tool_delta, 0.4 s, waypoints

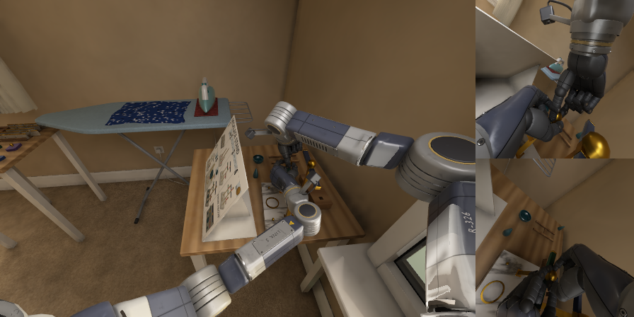R 185 431 505, 27 95 -17, 27 9 96, 9, tips 15 29 124, 15 63 125, 6 45 63, -10 42 56, -22 42 51. L 186 438 503, 49 19 85, 86 8 -51, 7, tips 16 -31 124, 15 -63 125, 7 -44 71, -10 -41 63, -21 -40 57. Base. Head 4 39. Camera 1363, 0 64 77, 100 0 0

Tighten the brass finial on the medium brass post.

R500501500507502525491t504534485i507468484r500500500l501499501 L500499499480502504493t503466484i507534482m500500495r500499495l500500497 B500500500
